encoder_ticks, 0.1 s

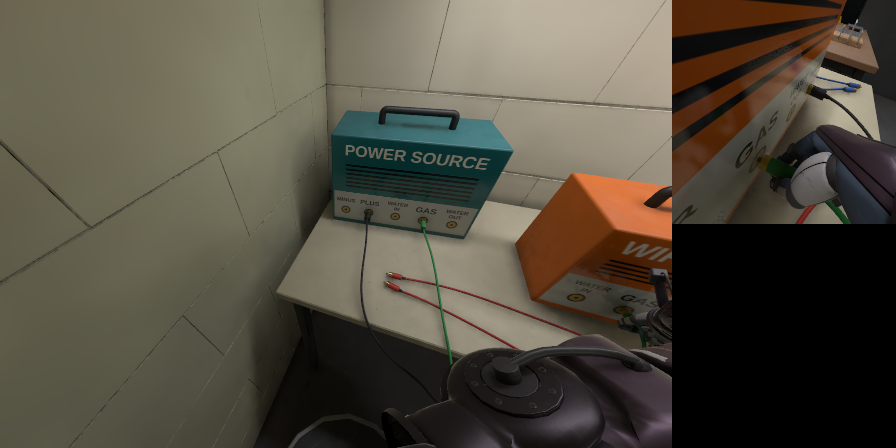R joints 47 121 -118 84 59 -15 149, 13 -714 852, 41 -17 -89, -67 -72 -18, 0, tips 15 38 102, 21 49 106, 4 36 101, -8 36 46, -19 35 42. Torso joints 634. Base. Head -28 43. Camera 123 -44 1360, 65 -34 -68, -46 -89 0
2578,3422,700,3006,2723,1878,3746,0,15,38,102,21,49,106,4,36,101,-8,36,46,-19,35,42,634,0,0,2048,1733,2537

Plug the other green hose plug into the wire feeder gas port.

2586,3432,699,3014,2711,1873,3749,0,15,50,97,18,36,102,4,37,101,-9,35,47,-19,35,43,634,0,0,2047,1733,2537
